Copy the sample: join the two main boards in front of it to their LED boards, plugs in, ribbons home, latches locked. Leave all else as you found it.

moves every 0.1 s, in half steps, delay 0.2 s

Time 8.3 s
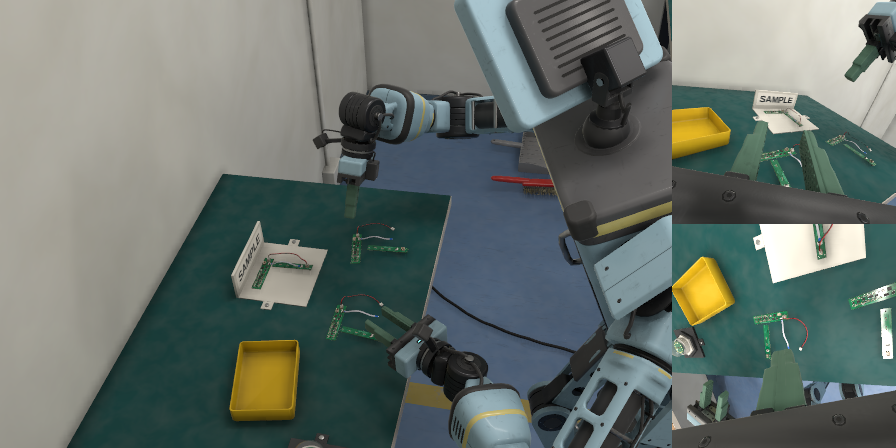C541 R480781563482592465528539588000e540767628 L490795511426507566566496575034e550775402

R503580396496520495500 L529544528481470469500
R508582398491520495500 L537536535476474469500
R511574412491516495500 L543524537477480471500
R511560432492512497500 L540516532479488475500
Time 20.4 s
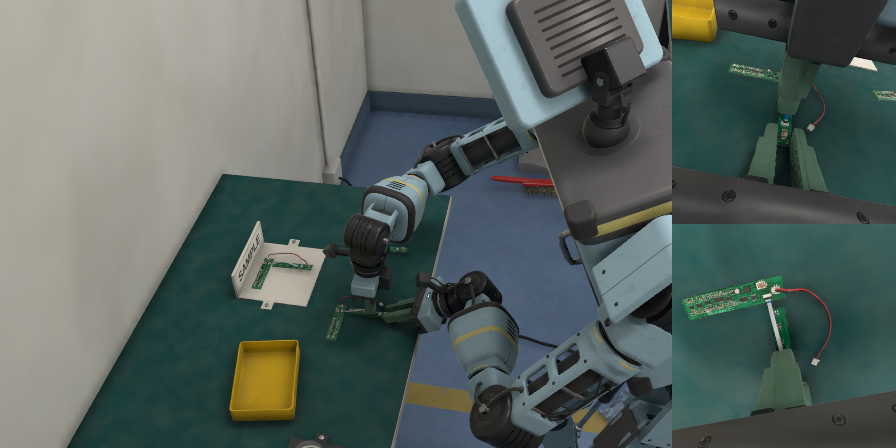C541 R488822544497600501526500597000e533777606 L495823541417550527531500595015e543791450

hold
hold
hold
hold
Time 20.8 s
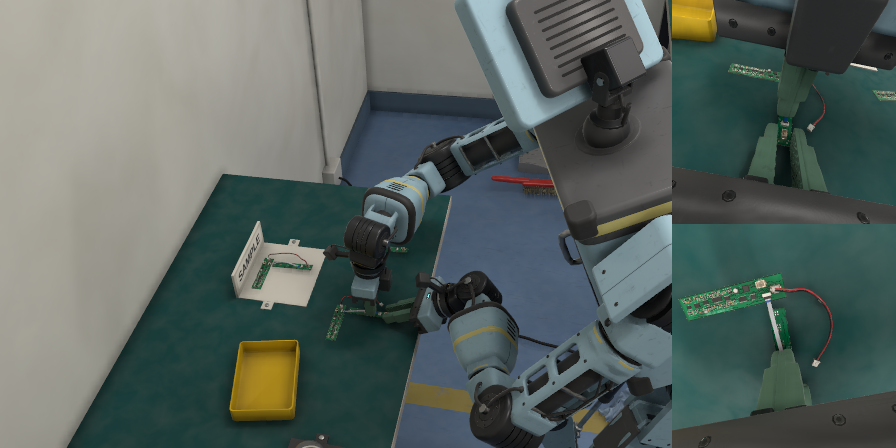C541 R488823544497600501526500597000e534777606 L495823541417550527531500595015e543791450

hold
hold
hold
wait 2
L498500501
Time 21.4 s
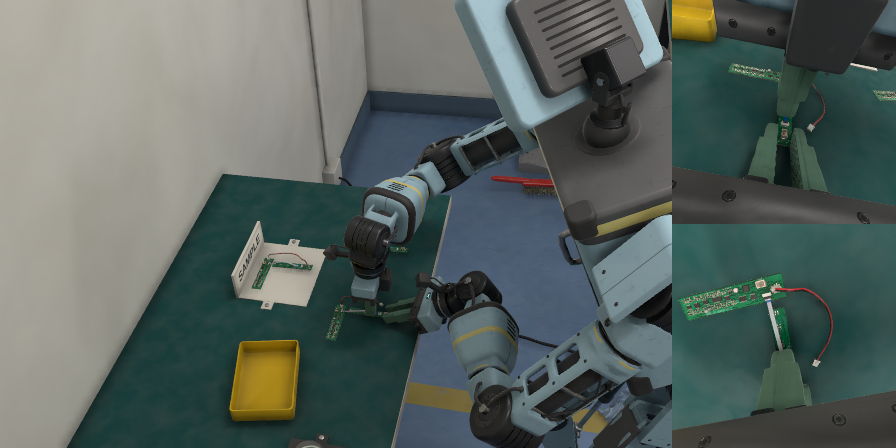C541 R488823544497600501526500597000e534777606 L495823541417550527531500595015e543791450

hold
L496500502
L495500503
L495500503
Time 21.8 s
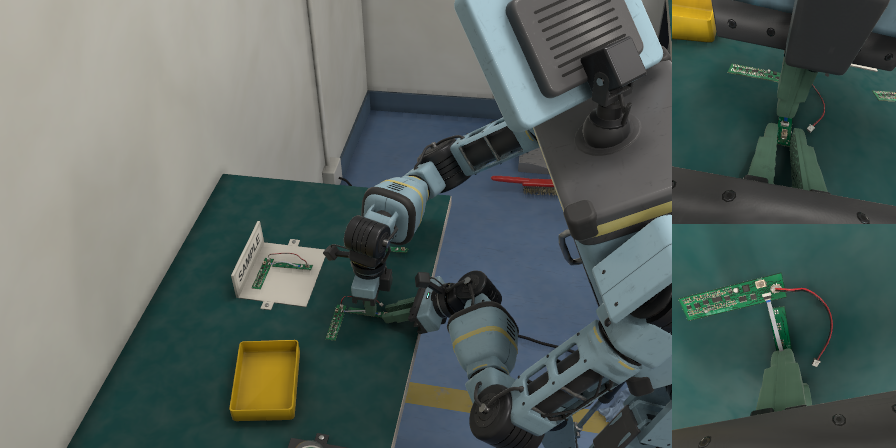C541 R488823544497600501526500597000e534777606 L495823542417550527531500595015e543791450

hold
hold
hold
hold
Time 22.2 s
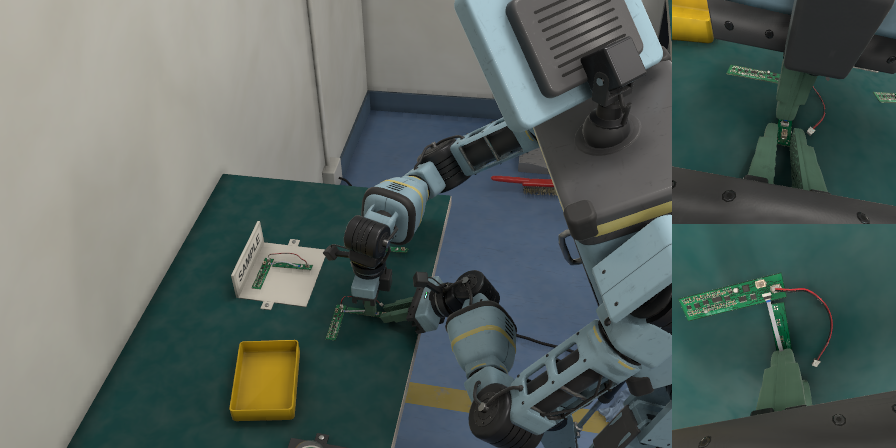C541 R488823544497600501526500597000e534777606 L494823542417550527531500595015e542790450

hold
R502502499
hold
hold
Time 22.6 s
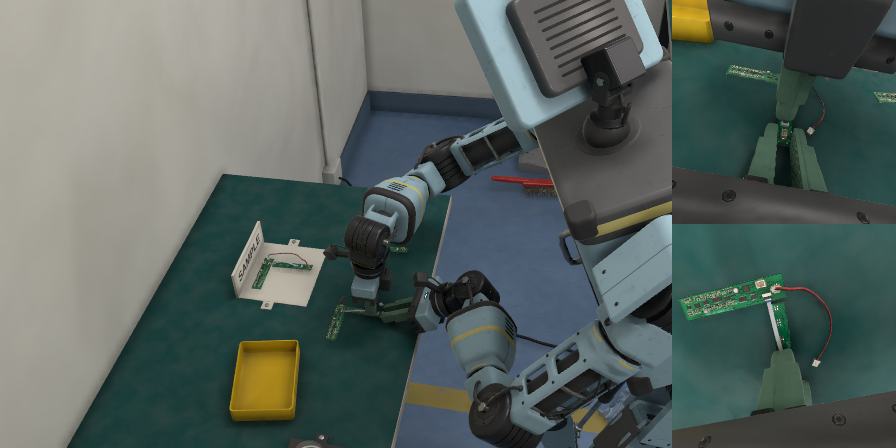C541 R488823544497600501526500597000e534777606 L494823542417550527531500595015e542790450

hold
hold
hold
hold
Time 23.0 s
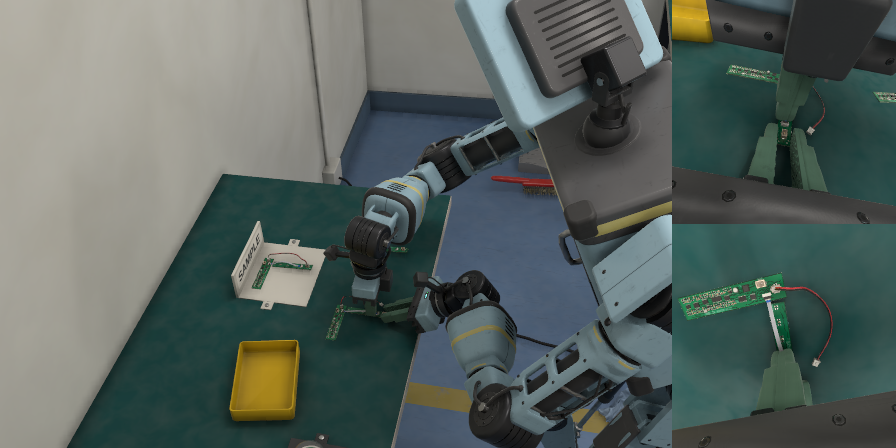C541 R488823544497600501526500597000e534777606 L494823542418550527531500595015e542790450

R502498499
hold
R500498500
R500500500500500500510
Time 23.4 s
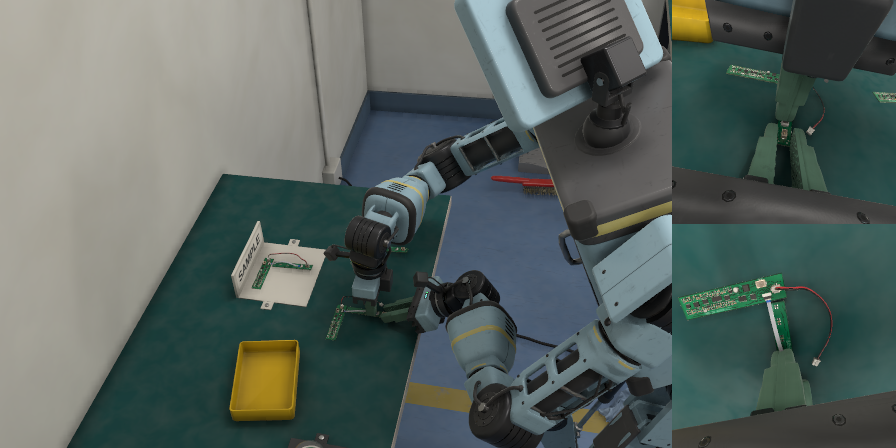C541 R488823544497600501526500597000e534777606 L494823542418550527531500595015e542790450

R500500500500500500509
hold
hold
R500500500500500500510
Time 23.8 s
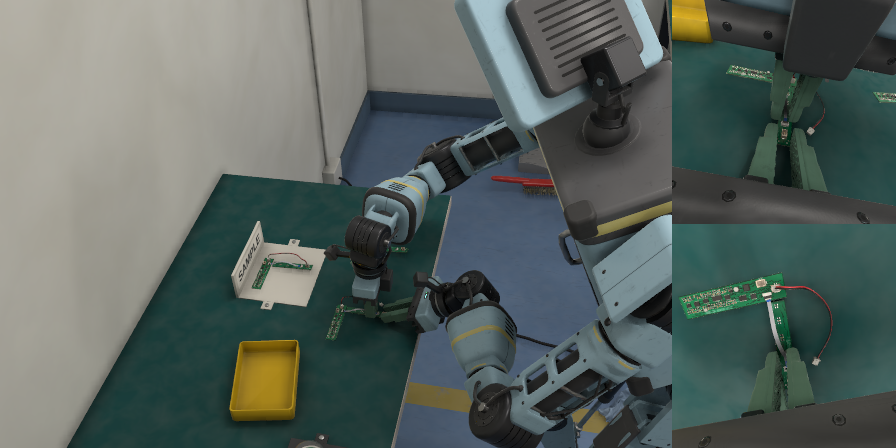C541 R488823544497600501526500597008e534777606 L494823542417550527531500595015e542790450

R500496500
R500492500
R498490501
R498492501
R500494500
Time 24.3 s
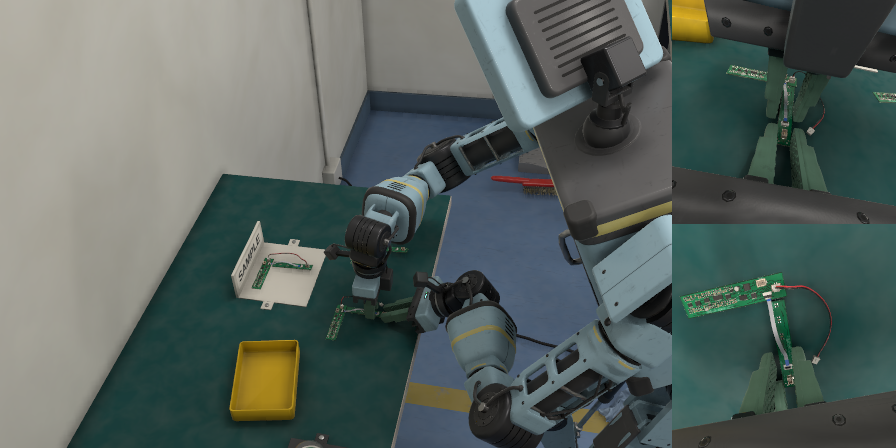C541 R488822544497600501525500597018e533777606 L494823542417550527531500595015e542790450

hold
hold
hold
R498498496493500504500
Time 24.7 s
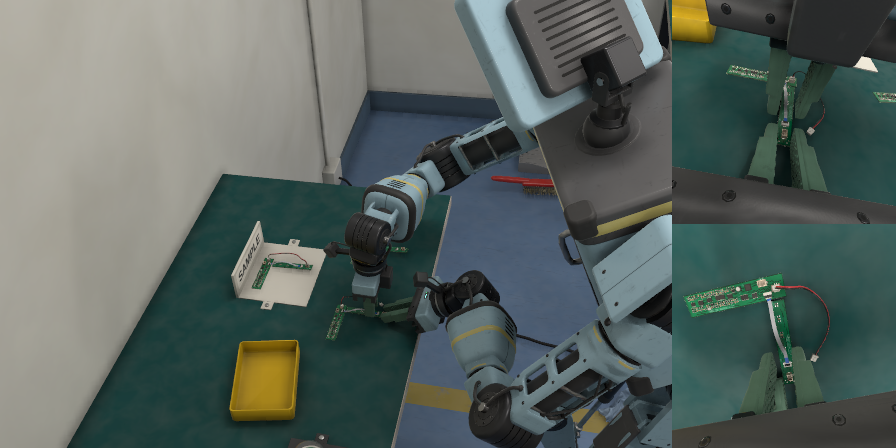C541 R488821544497600501525500597018e533777606 L494823542417550527531500595015e542790450

R499498494484500508500
R500496491478498509500
R500496491474498511500
R499496489472498511500
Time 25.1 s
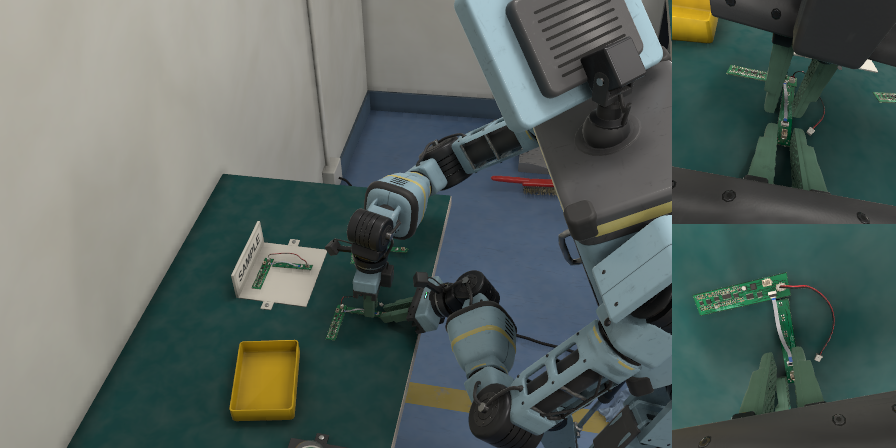C541 R488820542493599491525510596018e536778610 L494823542417550527531500595015e542790450

R499498489474498511500
R499496489477498511500
R500496491480500510500
hold
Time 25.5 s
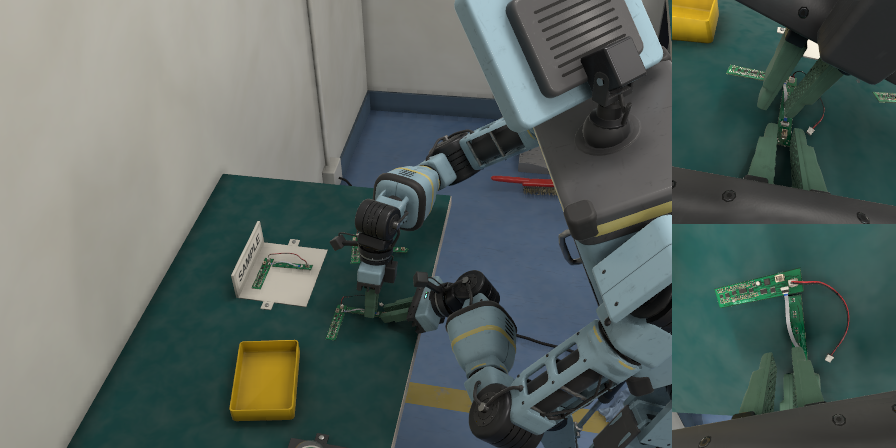C541 R488819540485595472521530593018e542780616 L494823542417550527531500595015e542790450

hold
hold
R500504500
R502506499
R502508499
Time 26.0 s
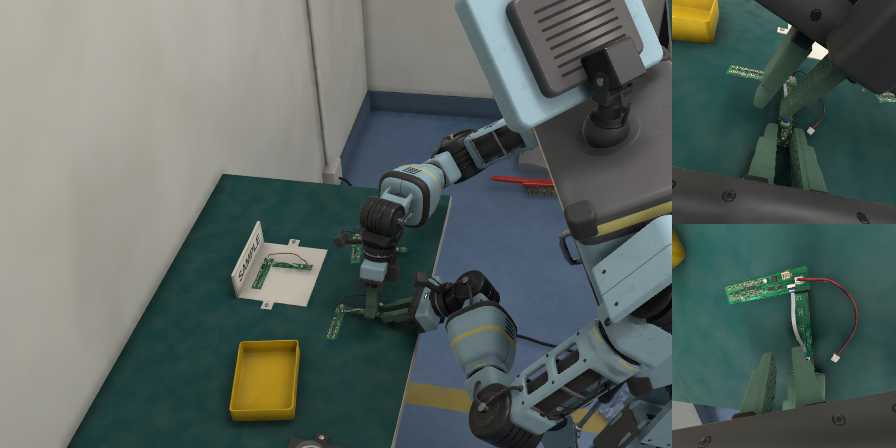C541 R488819540483593468521535591018e544781617 L494823542417550527531500595015e542790450

R502508499
R500506500
R497504499
R496506500
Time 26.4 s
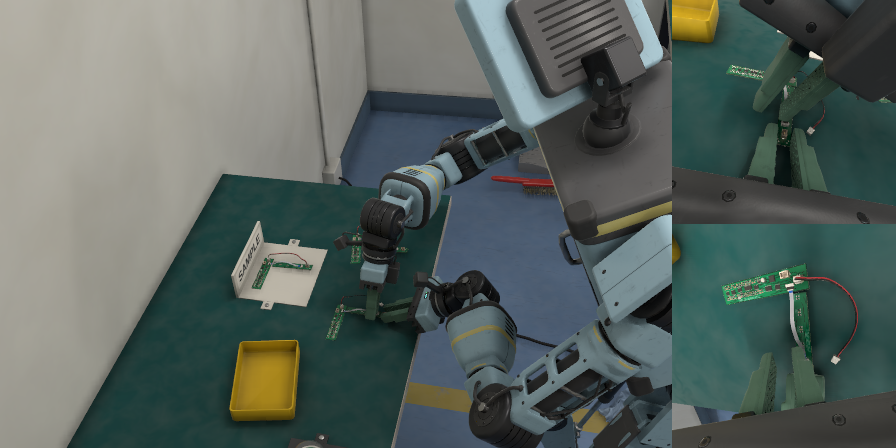C541 R488820539483593468521535591018e544781617 L494823542418550527531500595015e542790450

R496506500497498499500
R500506500
R500504500500500500500
hold
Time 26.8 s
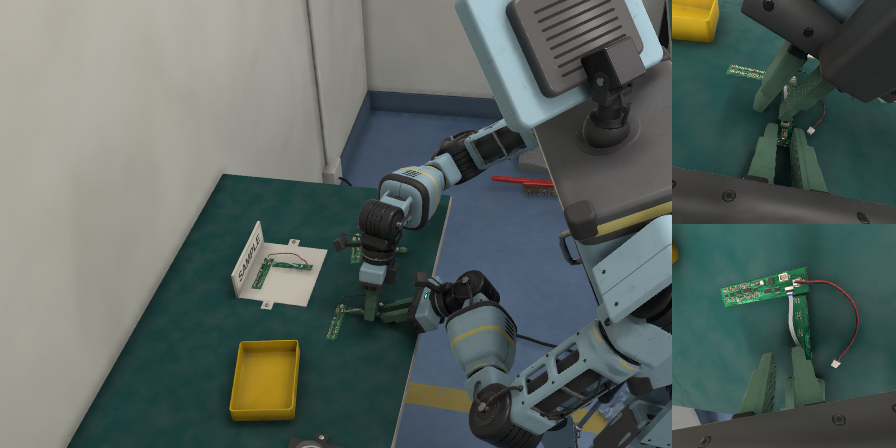C541 R488821539483593467521536591018e544782617 L494823542418550527531500595015e542790450

R500502500
R500496500
R498490501
R492482502
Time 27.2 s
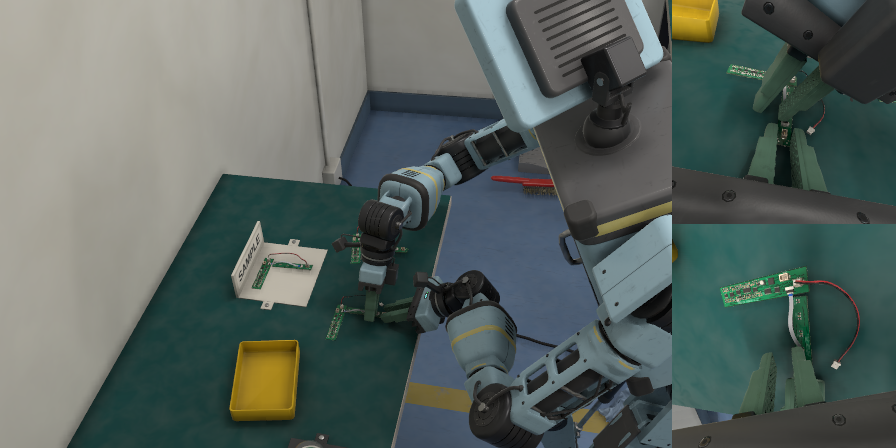C541 R488821540483593468521535591018e544782617 L494823542418550527531500595015e542790451

R488480503
R493486504
hold
R500500500
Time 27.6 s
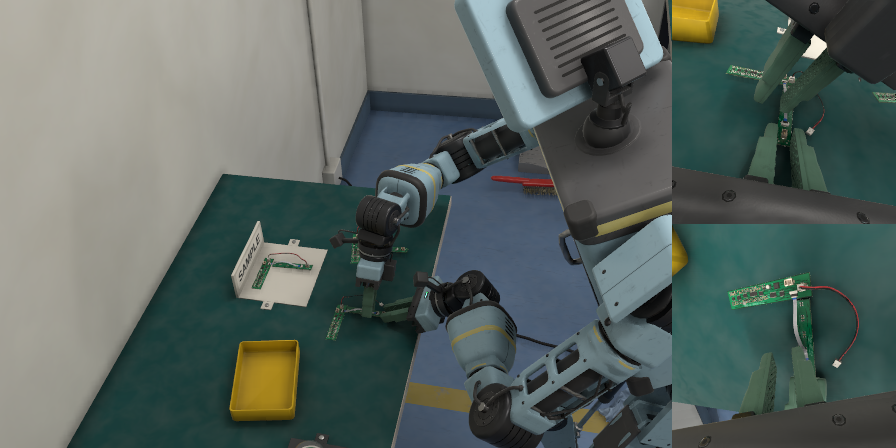C541 R486818540483593468521535591018e543780617 L494823542417550527531500595015e542790451

hold
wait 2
R497494504 L500500500500500500513
R495486507498498501500
R495480512494488505500
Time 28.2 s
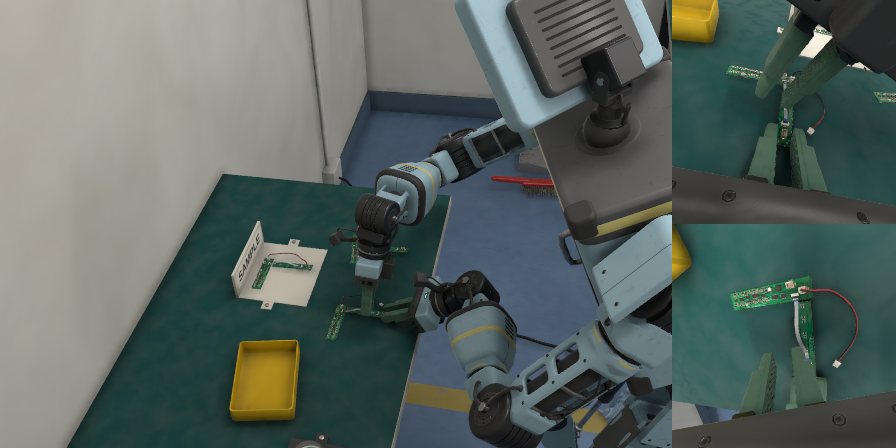C541 R486818540483593468521535591018e543780617 L494823542417550527531500595016e542790450

R496480515490476512500
R500484513486464518500 L504498498
R505490511482452522500 L510496497500500500506
R506496508480446523500 L522494491
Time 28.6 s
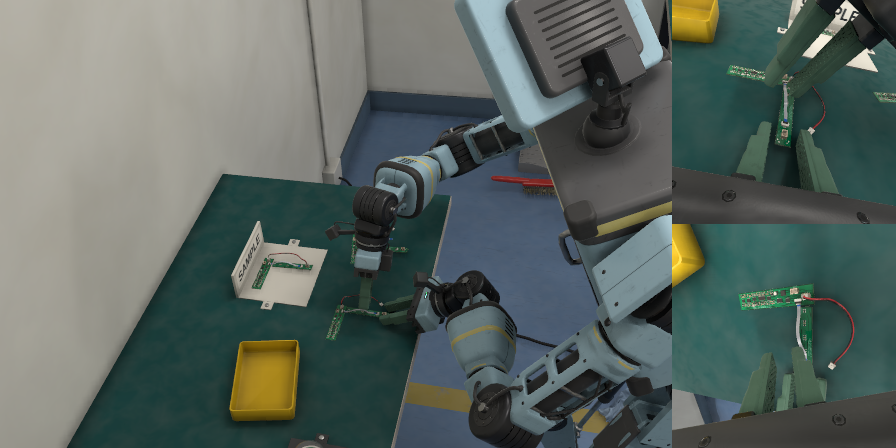C541 R485813543482589459503542591018e545778623 L495823542417550527531500595028e542790450

R506494508478446524500 L538490482
R506496508478446524500 L558486469
R507498510478446524500 L572482460
R506500508478446524500 L576480456500498500500
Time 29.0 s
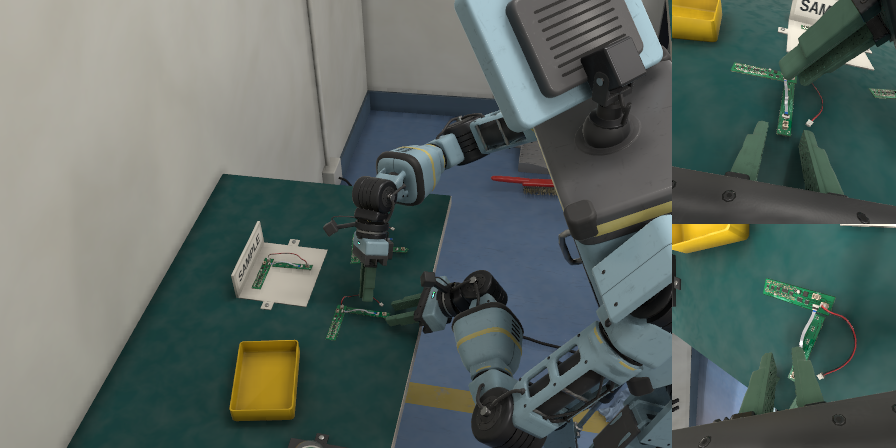C541 R486812545486580442465551579018e551776630 L501821539417550527531500595034e545792446

R508502507477444527500 L573480458
R506502508477444527500 L556488468
R507502510479444526500 L535492481
R508504507479444526500 L515496490
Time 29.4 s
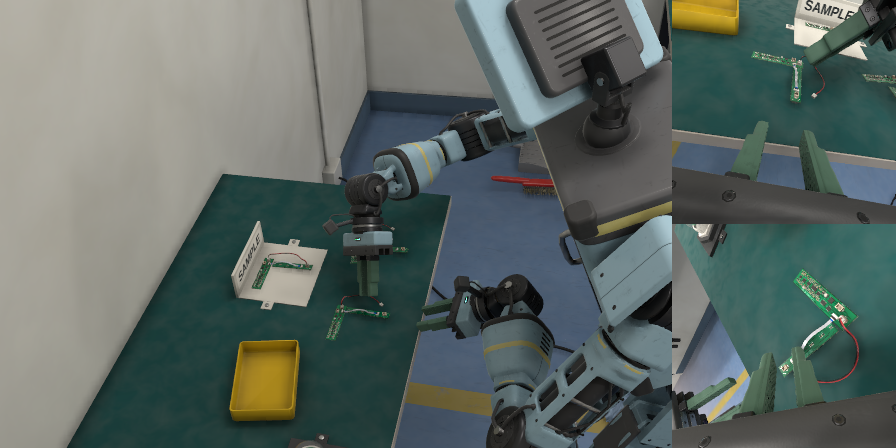C541 R488812547499568427429551549018e552777630 L516817530417550527531500595034e550795439

R506504508479444526500
R506504508478444524500
R507504510478446524500
R508506507480448523500
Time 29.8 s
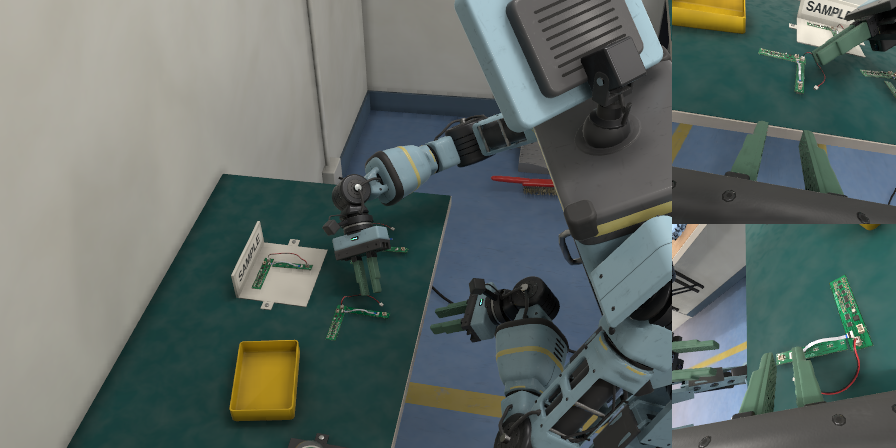C541 R489813549521557421408538503018e548779625 L520816528417550526531500595034e551795439

R506508508480450523500
R506510508482452522500
R506510508484454521500
R505510506484456521500
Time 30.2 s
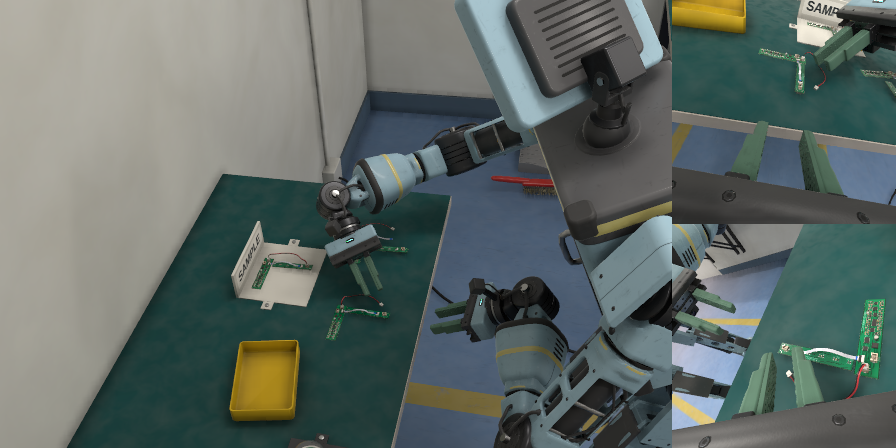C541 R491815550539551423408522468018e541778617 L519816528417550526531500595034e551795439

R505510506485460519500
R504508505489468514500
R504506503494480510500
R501504502496490506500
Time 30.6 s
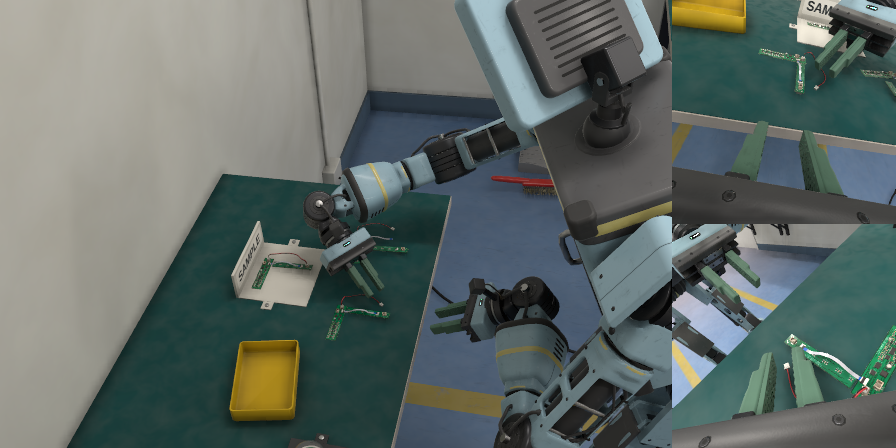C541 R492817552555550433422503438018e535777610 L519816528417550526530500595034e551795439

hold
hold
R503506496
R506512495500502500500
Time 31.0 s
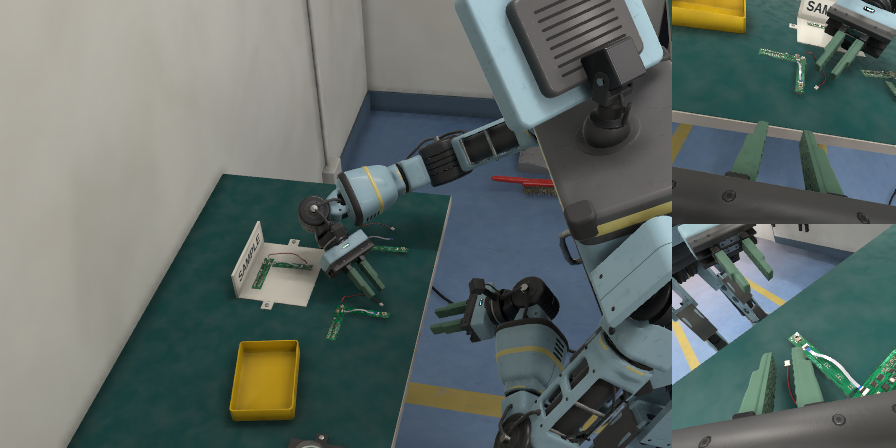C541 R492817552557550435425499434018e534776609 L519816528417550526531500595034e551795439

R507518492
R507518492500504500500
R505516493
R503514496
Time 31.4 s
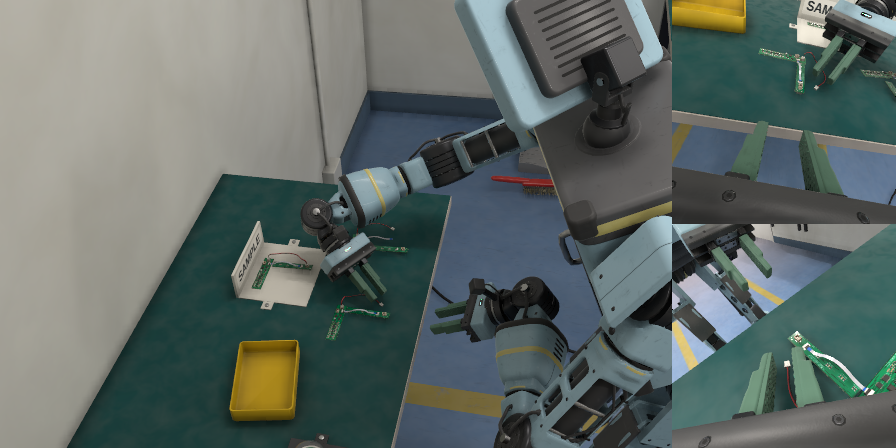C541 R493820551556550434424500435018e535778609 L519816528417550526531500595034e551795439

R501510497
R502508499
hold
hold
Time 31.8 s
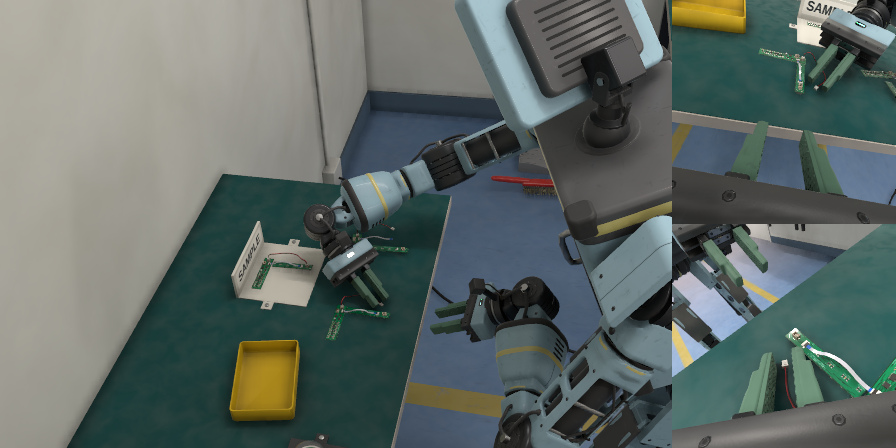C541 R494823550555550433423500436018e536779608 L519816528417550526531500595034e551795439

R500502500502500499488
hold
hold
hold
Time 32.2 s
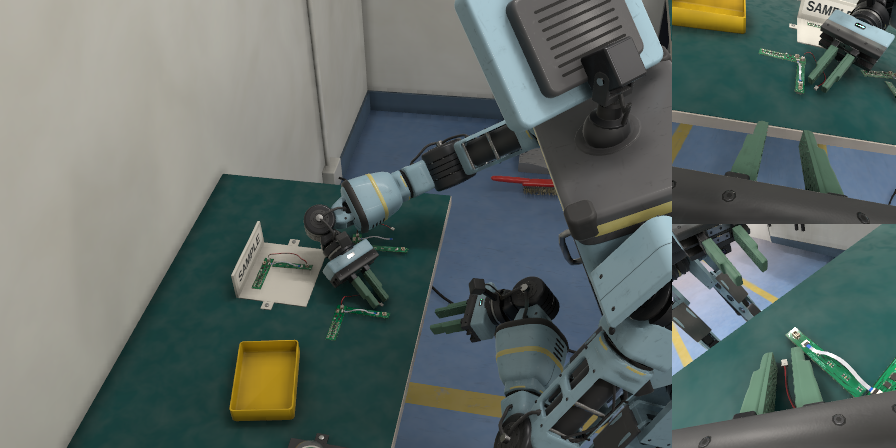C541 R494823550555550433423500436006e535778608 L519816528417550526531500595034e551795439

hold
R503502501500500500497
hold
hold
R500502500500500500505
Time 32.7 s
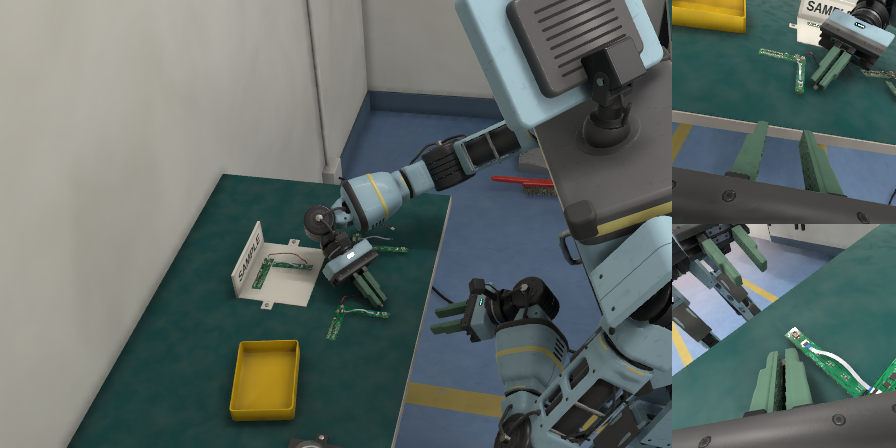C541 R494823550555550433423500436006e536779608 L519816528417550526531500595034e551795439

hold
R500498500
R500490500502500499500
R499482498509504500500
R498476496518508505500
R499482494530514507500
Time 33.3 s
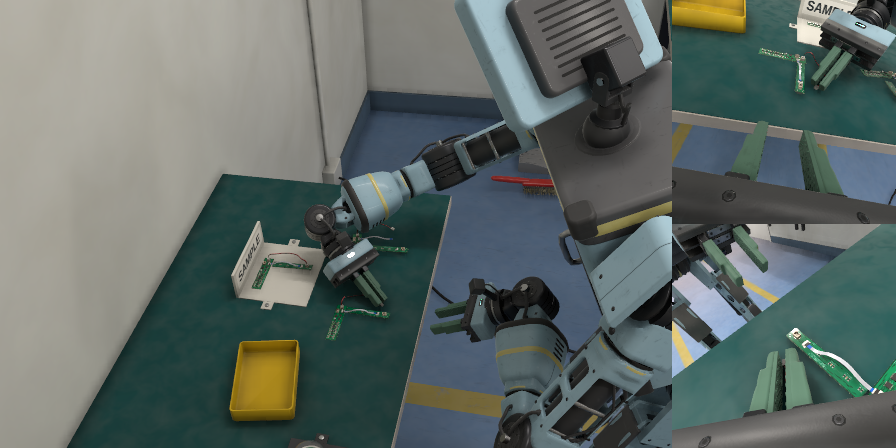C541 R494822550555551434423501436006e536778610 L519816528417550526531500595034e551795439

R500488491541520507500
R499492489548522508500
R499496489551522508500
R499496489551524508500
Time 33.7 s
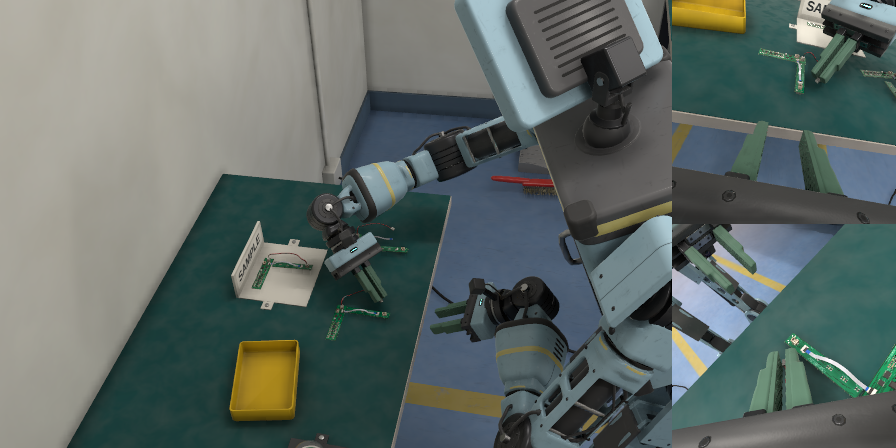C541 R494818548545569443416512448006e537775616 L519816528417550526531500595034e551795439

R499494489551524508500e483486493
R499494489554524509500e477488480 Le494498501
R499496489555526508500
R497496490555526508500
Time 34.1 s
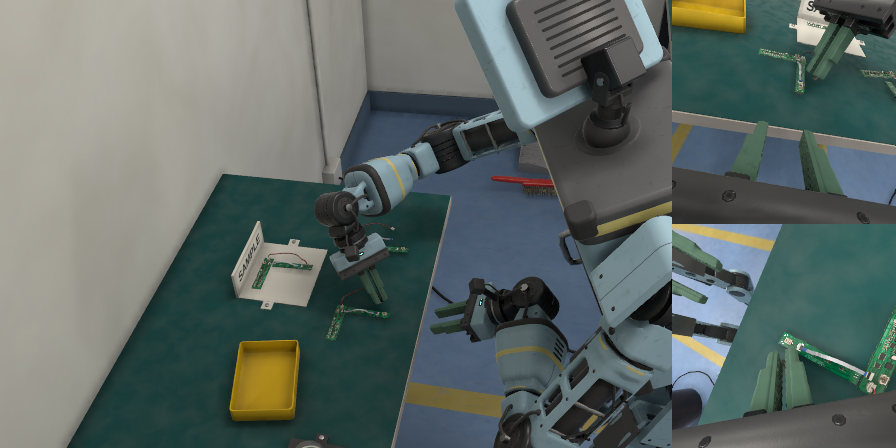C541 R494817546532588466407522469006e534772615 L519816528417550526530500595034e550795439

R499498489553524508500e461474457
R501500488549522509500e458462456
R500504491549522509500e456454450
R500506491548522508500e457452443
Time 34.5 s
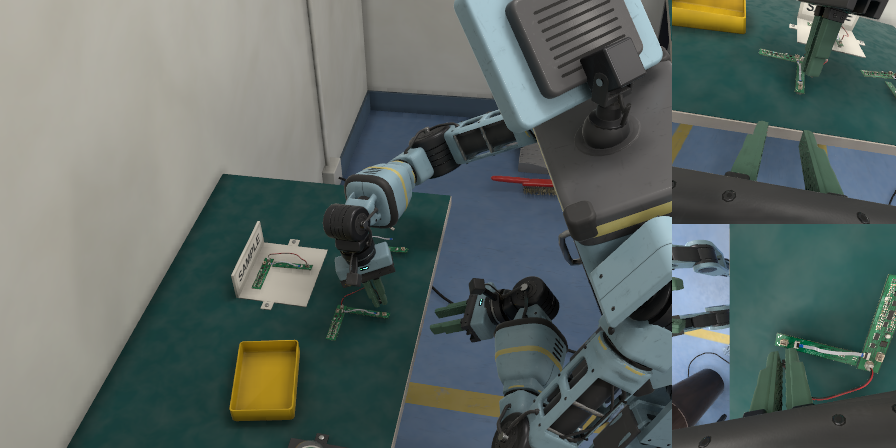C541 R494817543522598502402522499006e526767606 L519816528417550526530500595034e550795439

R500506491548522508500e458456433
R499504489546522508500e465458424
R499504489544520507500e472462420
R499502494534516506500e482472435
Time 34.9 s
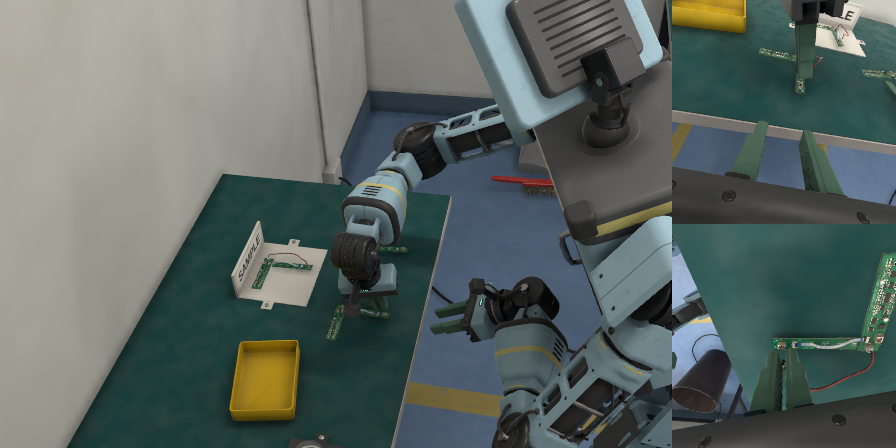C541 R494818542519594529403514519006e517757592 L519816528417550526530500595034e550795439

R500504496521510503500
R499500498510504502500
hold
hold
